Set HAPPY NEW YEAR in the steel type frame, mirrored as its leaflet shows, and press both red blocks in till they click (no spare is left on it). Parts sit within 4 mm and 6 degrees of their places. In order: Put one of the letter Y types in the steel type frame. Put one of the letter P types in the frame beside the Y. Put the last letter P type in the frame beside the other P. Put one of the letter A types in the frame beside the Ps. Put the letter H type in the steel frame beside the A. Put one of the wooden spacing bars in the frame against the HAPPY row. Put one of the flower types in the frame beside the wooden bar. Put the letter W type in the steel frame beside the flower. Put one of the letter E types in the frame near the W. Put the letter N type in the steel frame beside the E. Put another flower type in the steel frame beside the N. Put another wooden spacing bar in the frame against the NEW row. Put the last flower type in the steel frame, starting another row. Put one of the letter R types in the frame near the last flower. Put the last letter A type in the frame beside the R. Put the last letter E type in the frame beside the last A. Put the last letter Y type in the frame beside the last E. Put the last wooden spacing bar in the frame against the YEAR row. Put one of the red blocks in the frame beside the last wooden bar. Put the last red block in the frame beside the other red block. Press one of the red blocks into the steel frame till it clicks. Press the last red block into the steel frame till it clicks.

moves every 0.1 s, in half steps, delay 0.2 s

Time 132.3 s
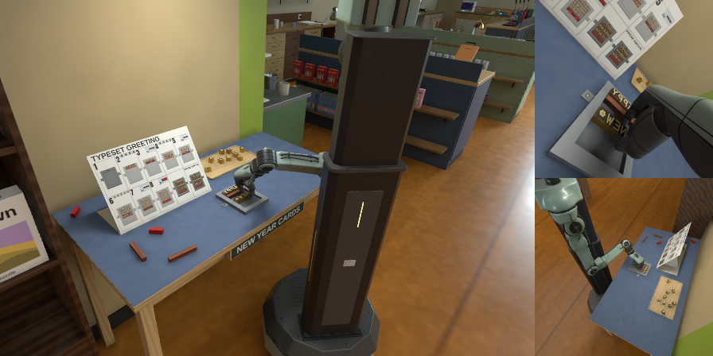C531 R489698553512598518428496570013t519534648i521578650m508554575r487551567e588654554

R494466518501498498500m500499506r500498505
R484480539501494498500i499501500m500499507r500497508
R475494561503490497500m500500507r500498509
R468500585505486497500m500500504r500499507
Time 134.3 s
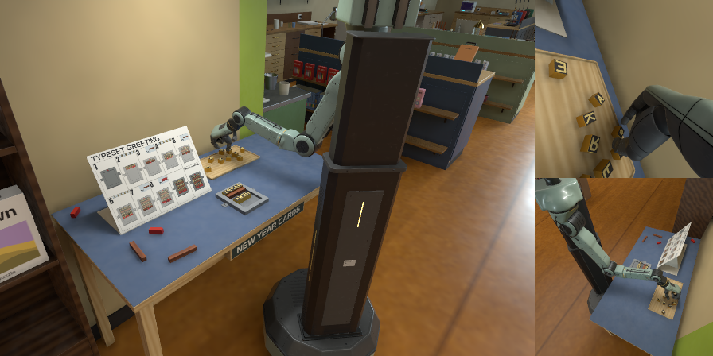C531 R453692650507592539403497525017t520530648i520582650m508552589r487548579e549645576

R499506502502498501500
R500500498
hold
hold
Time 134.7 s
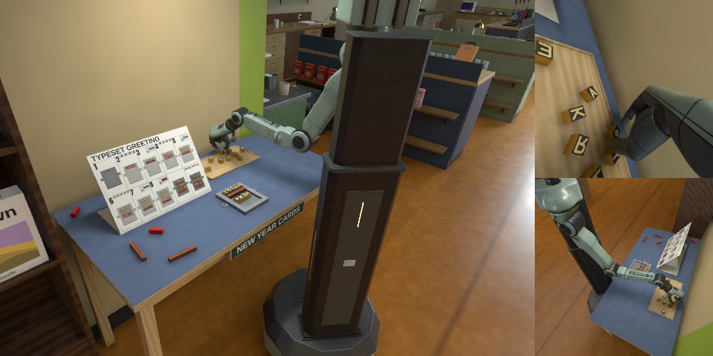C531 R451694653506591540403496523017t520530648i520582650m508552589r487548579e549644577

hold
R500512502
R501522504
R500522502
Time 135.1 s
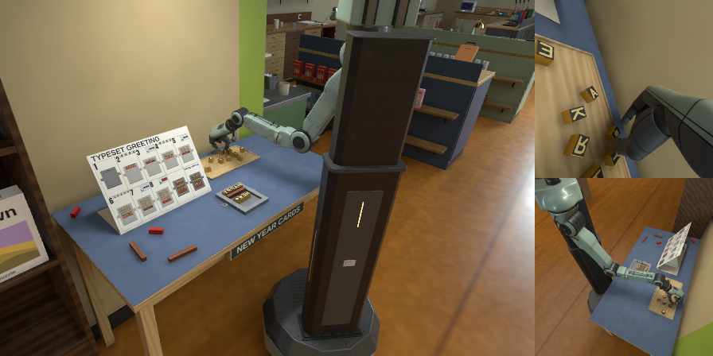C531 R451695653506591540403496523017t520530648i520582650m508552589r487548579e549644577

R500516500
hold
hold
R500500500
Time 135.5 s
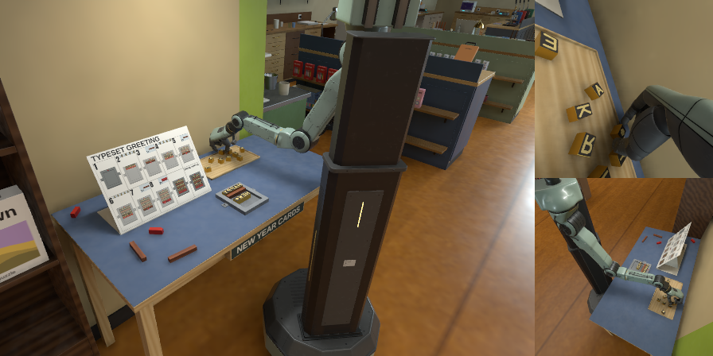C531 R451698653506591540403496523017t520530648i520582650m508552589r487548579e548644578

hold
Rt500501500i500499500
Rt500504500i501496500
R502500500
Rt499504500i500495500
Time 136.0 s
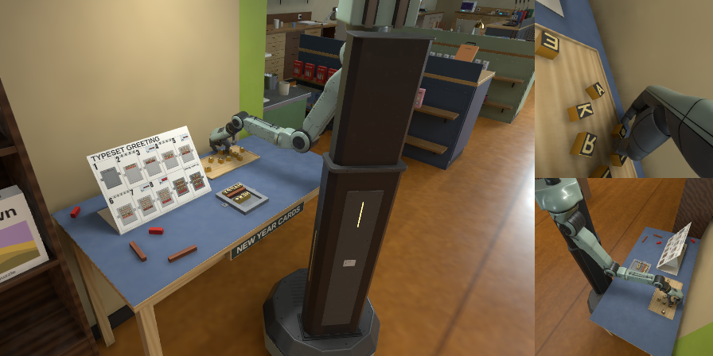C531 R451699653506591540403496523017t520531648i520582650m508552589r487548579e548644577

R502500500t500503500i500496500
Rt500503500i500495500
Rt500501500i500498500
Rt501506499i501493498m500500498r500500498
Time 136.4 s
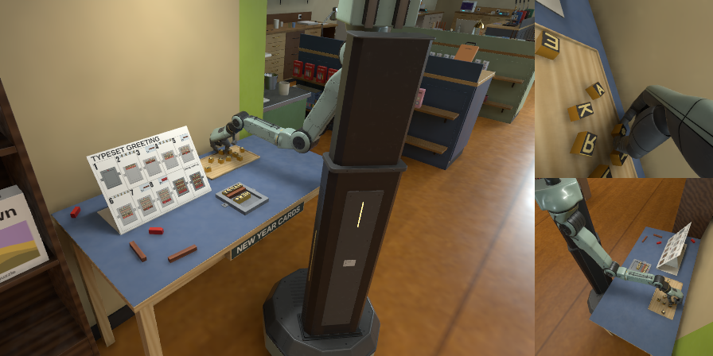C531 R451698653506591540403496523011t520535649i521577650m508552590r487548579e549645577

Rt501511497i502488496m500500496r500500496
Rt501513496i502487496
R500498500t501515496i502487496m500500496r500500496
R500484500m500500496r500500497
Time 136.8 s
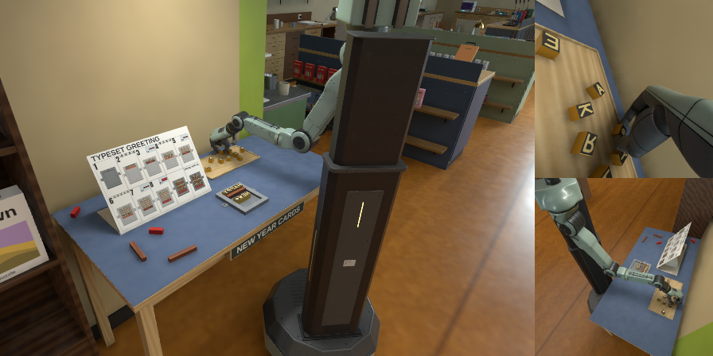C531 R452699653506591540403496523009t519536648i521575650m508552586r487548576e549645577

R500468500m500500496r500500497
R501458496m500500496r500501497
R506454488500502500500
R514470470500504500500m500500496r500501497
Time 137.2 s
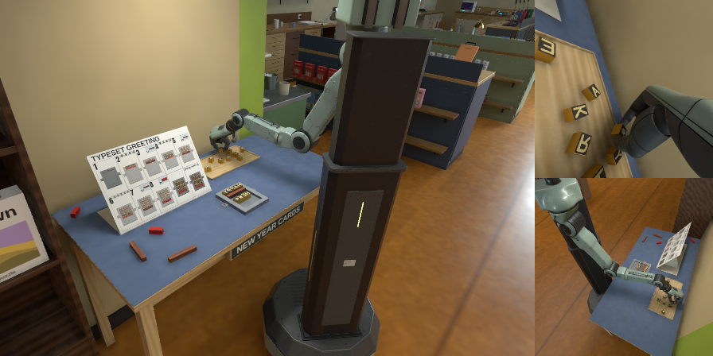C531 R452693653506591540403496523009t519536648i521575650m508553581r487549572e549645577

R521488448500508500500
R533498421500512500500t502514496m500501497r500501497
R543500400500512500500
R549500390500514500500
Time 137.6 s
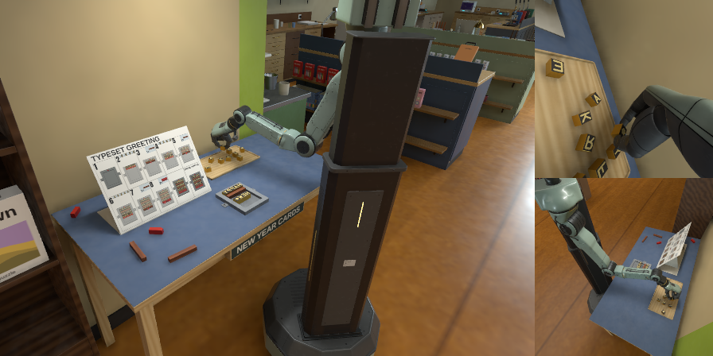C531 R456689641508591540404495529009t519536648i521575650m508553577r487550569e555648570

R550500386500516498500m500501499r500502499
R549500384500516498500
R547500384500516498500
R547502384500516498500
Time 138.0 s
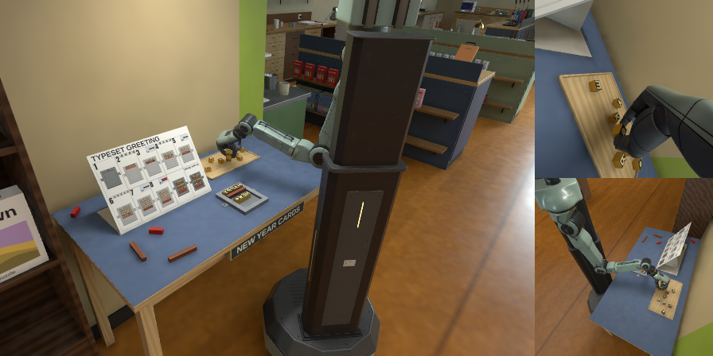C531 R467689616512591539408495539009t519536648i521575650m508554576r487552567e570653557

R549502384498516499500
R550502386498516499500
R548500388500516498500
R545500391500514498500
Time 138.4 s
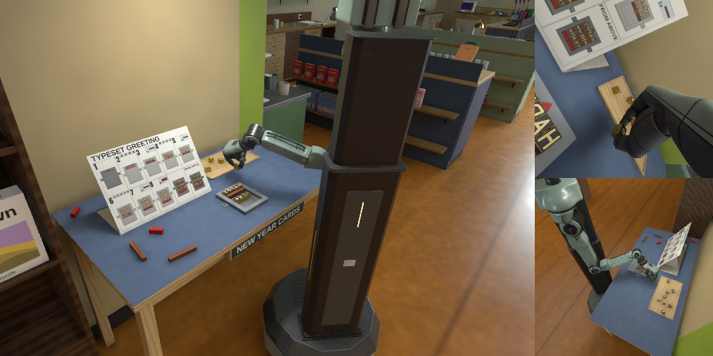C531 R478689591516591538413495550010t519536648i521575650m508554576r487552567e582654552

R543502394498514499500
R541502402497514497500
R535502414497512497500
R528508434497510497500t503514497
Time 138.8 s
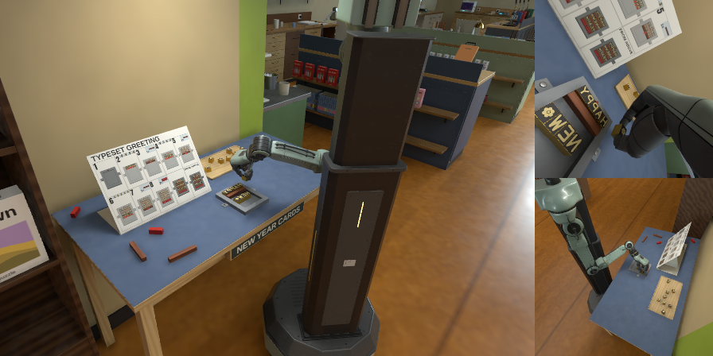C531 R489689568520591536419494558010t519536648i521575650m508554576r487552567e586654553

R517516457
R507514478498504499500
R502506491
hold
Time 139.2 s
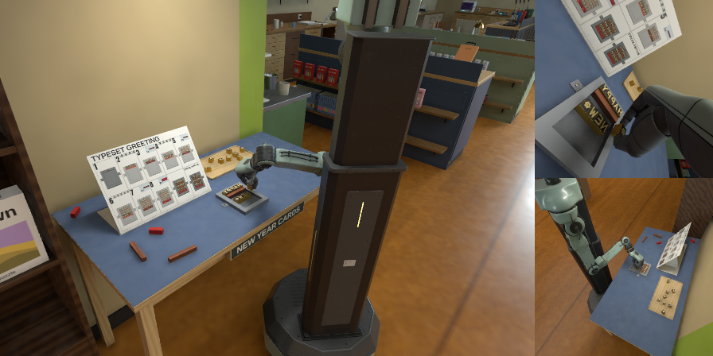C531 R493691557522591535422495562010t520536649i521575650m508554576r487552567e586654553

R500500500500500498500
hold
R502504501495500503500
R505510505488498509500
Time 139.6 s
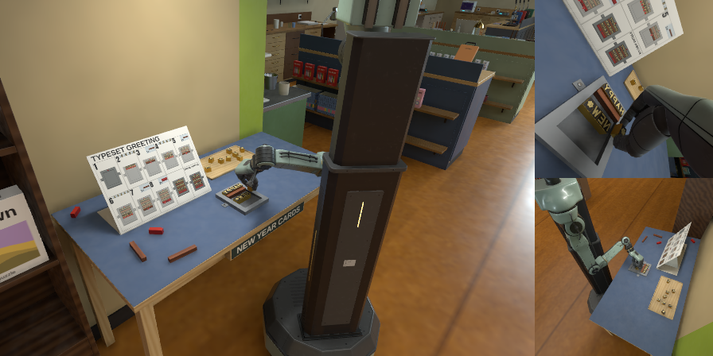C531 R493691557523591534422496563010t520536649i521575650m508554576r487552567e585654553

R506512507486498511500
R505510503488498511500
R500506498492500508500
R497504495497500503500
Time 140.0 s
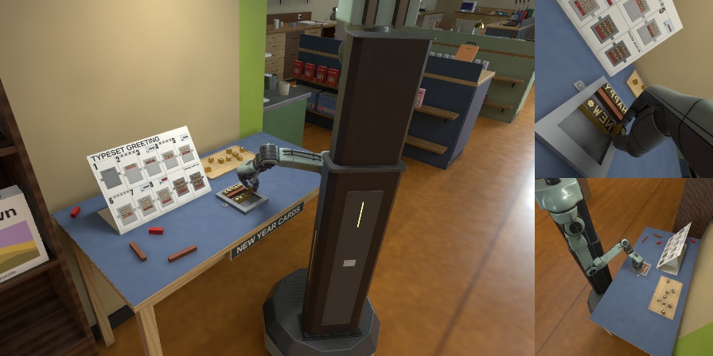C531 R494694558515595526422496562010t520536649i521575650m508554576r487552567e591654555

R495502495
R498502499
R500504500
R500506500
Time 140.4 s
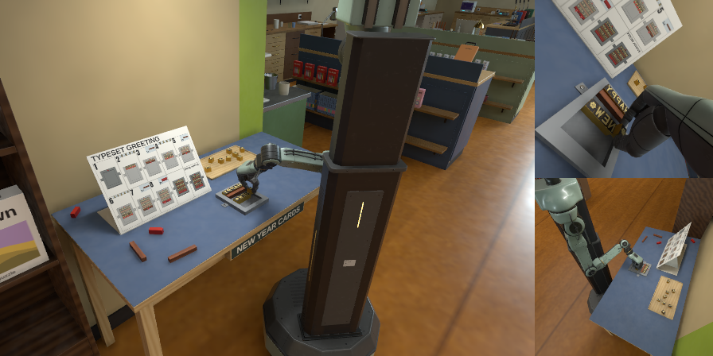C531 R493695557514596524422496562010t520536649i521575650m508554576r487552567e592654555

R500508498505500497500t503514496i502488497
R497510497512500491500
R497512497514500489500
R497510497512500489500
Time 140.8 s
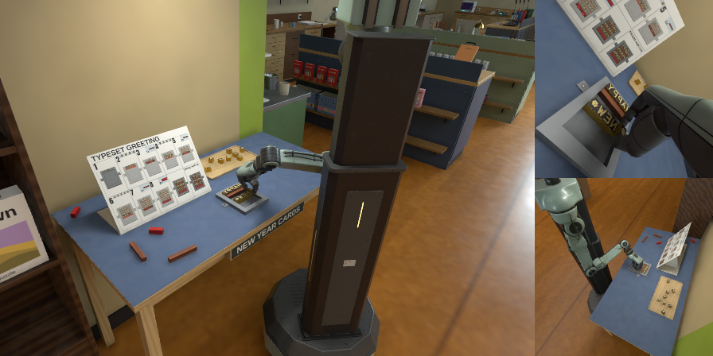C531 R493696557517594528422495562010t520536649i521576650m508554576r487552567e589654554

R497506497509500494500
R500502500503500497500
hold
R500498500
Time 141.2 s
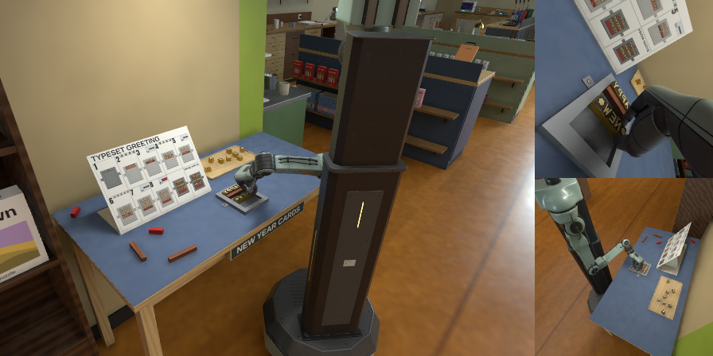C531 R493698557522591535421496562009t521536649i522576650m508554576r487552567e586654553

Rt501512497i501488497
R500500500t500505499i500495499
R500502500t500499500i501500500
Ri500501500
hold
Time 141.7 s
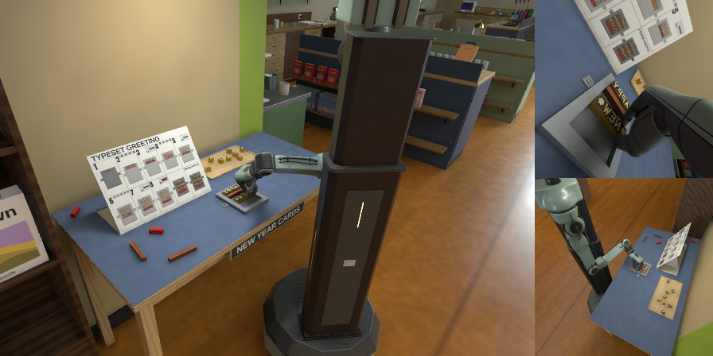C531 R493698557522591534421496562010t520536649i521576650m508554576r487552567e586654553

Rt500499500i499501500
Rt500498500i500502500
R500492500t500495500i500505500m500499502r500499502
R502482500t500496500i500504500m500501505r500498506
R500476500i499502500m500498509
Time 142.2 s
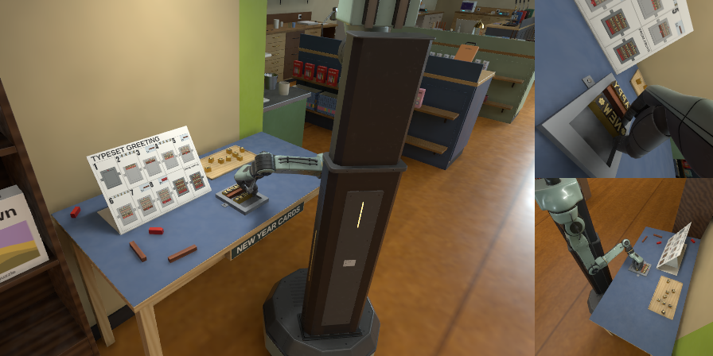C531 R493697557522591534421496562015t520532649i521580651m508554576r487552567e586654553

R500474500m500498509r500499506
R500482500t499500500m500497506r500499506
R500492500m500499504r500499506
Rm500500503r500499504
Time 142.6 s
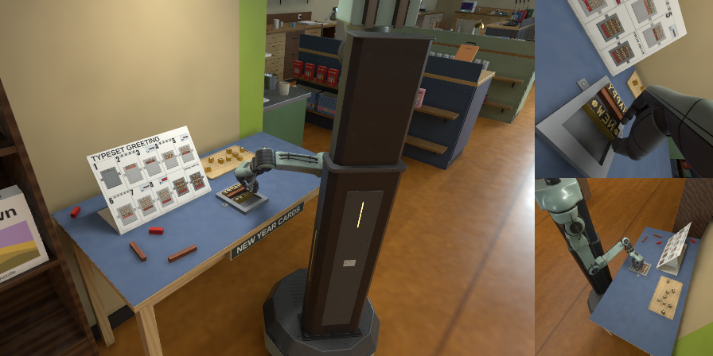C531 R493693557522591534421496562018t520530649i520582651m508552586r487550575e585654553

Rm500501502
Rt500501500
R494500491500496500500t500497500i499503500
R486500476498490500500t500493500i499506499m500501501
R475498452495480503500t500490500i499509499
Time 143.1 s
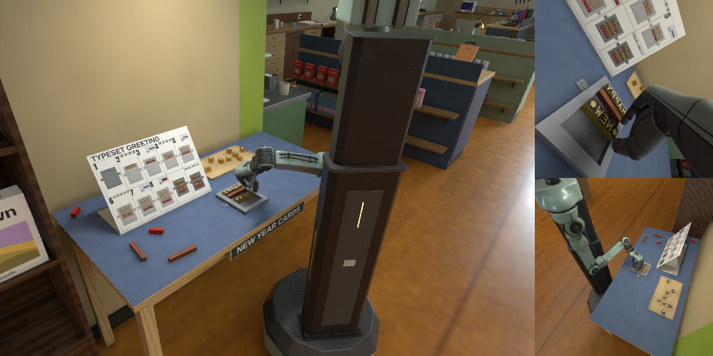C531 R493692556522591534421496561018t519530649i520582651m508552589r487549579e585654553

R461498427491468504500t501489500i500511500
R447498405487458505500t500489500i500511500
R440496393485452506500t500489500i500511500
R435496386482448504500t500489500i500511500
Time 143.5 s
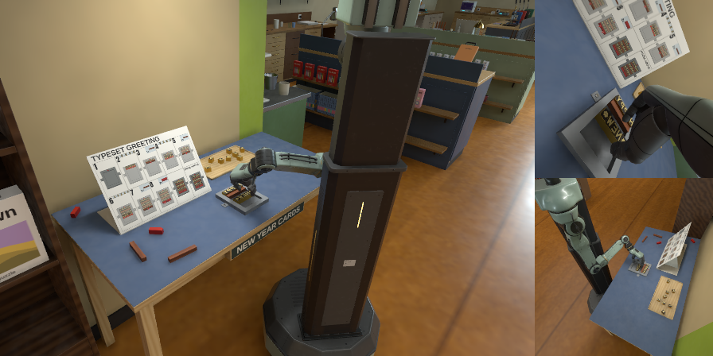C531 R485692544514593534411497545035t520519649i519594650m508553590r487549579e582654551

R434496384482448502500t500489500i500511500
R434496384482448502500t500489500i500511500
R432496384480446501500t500489500i500510500
R432496384481448498500t500489500i500510500
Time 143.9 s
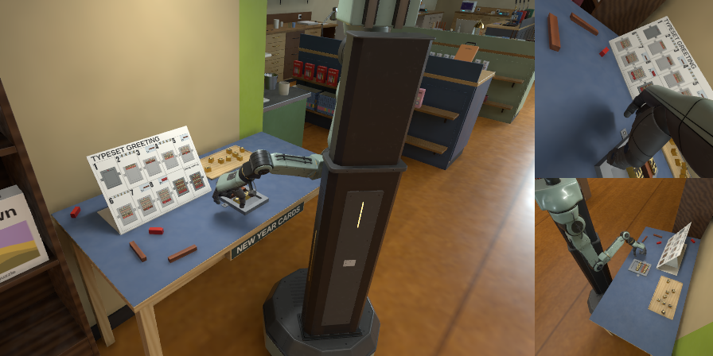C531 R470692518500597526400498509056t519505649i519608650m508553590r487549579e573653546

R430496385481448498500
R430496385481448496500
R429496387482448494500
R435498396484452493500
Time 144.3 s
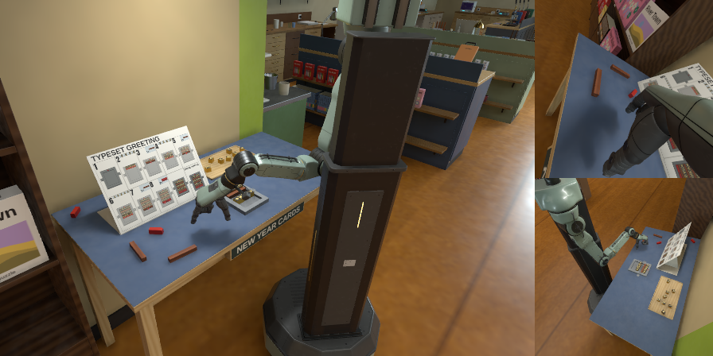C531 R455691492495599512405499469075t519492649i519620650m508553590r487549579e557649537

R442504409485458495500
R458514434489470496500
R475522461493482497500
R487520480494490499500
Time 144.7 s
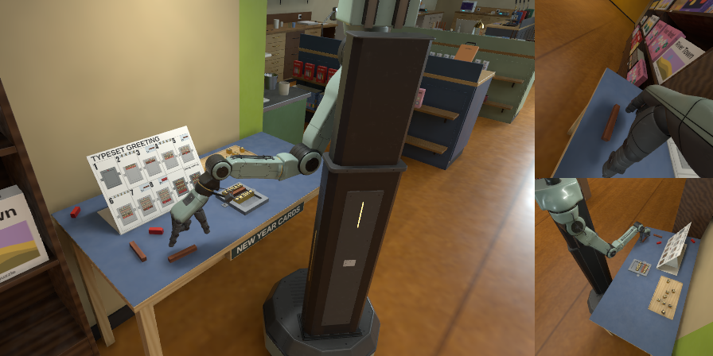C531 R442692469498600502421500439075t519492649i519620650m508553590r487549579e539641529

hold
hold
hold
R500514500500502500500
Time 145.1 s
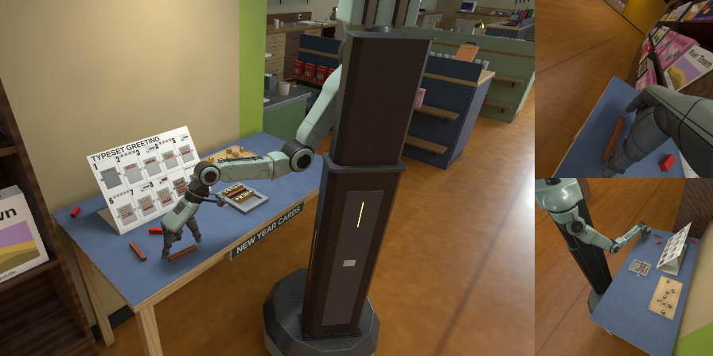C531 R439695465499600499425499434075t519492649i519620650m508553590r487549579e536639528

R500528500500504500500
R500526500500504500500
R500518502
R500508500
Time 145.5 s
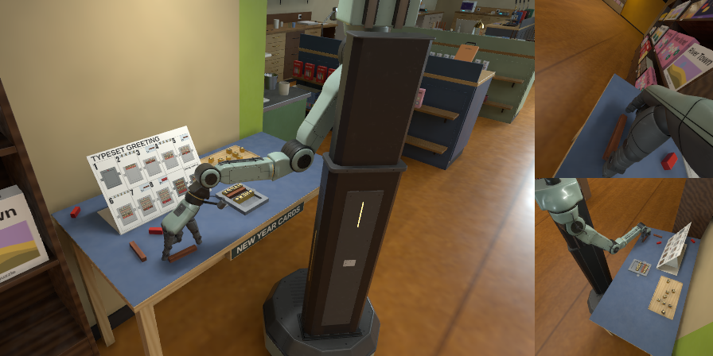C531 R439699465500600499424499436075t519492649i519620650m508553590r487549579e536639528

hold
hold
hold
R500500502t500502500i500498500
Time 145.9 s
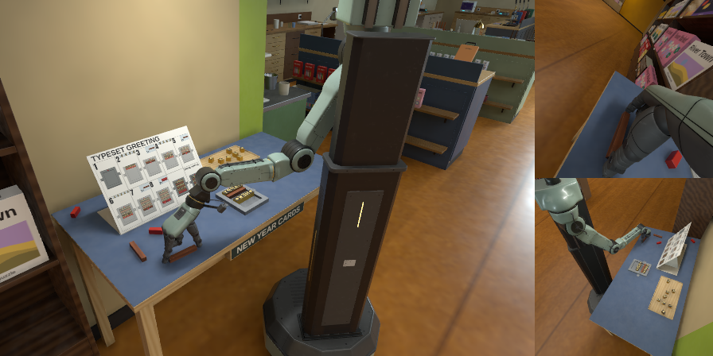C531 R439701465499600499423499436075t519492649i519620650m508553590r487549579e536639528

Rt500504500i500497500
Ri500497500
Rt500503500i500496500
Rt500503500i500496500
Rt500499500i500501500
Rt500504501i500497501m500500499
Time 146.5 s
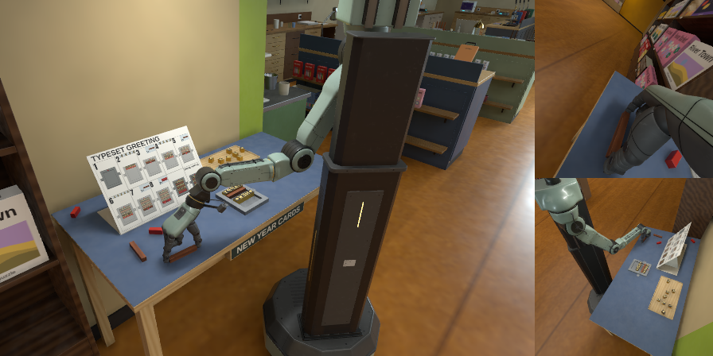C531 R439701466499600499423499436068t519496649i519615650m508553590r487549579e536639528

Rt500510502i500490502m500499496r500500497
Rt500515502i500485502
R502496500m500500496r500500496
R502484500t500513501i501487501m500500496r500500497
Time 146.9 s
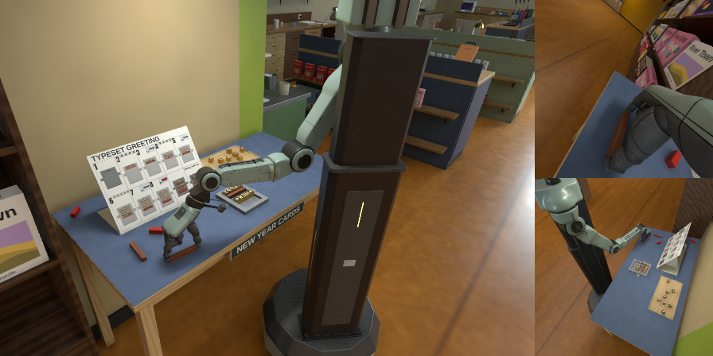C531 R439701466499600499423499436065t519498650i519614651m508552587r487549577e536639528

R500468502m500500496r500500497
R501454504m500500496r500500497
R507452511m500500496r500501497
R519468528500498500500
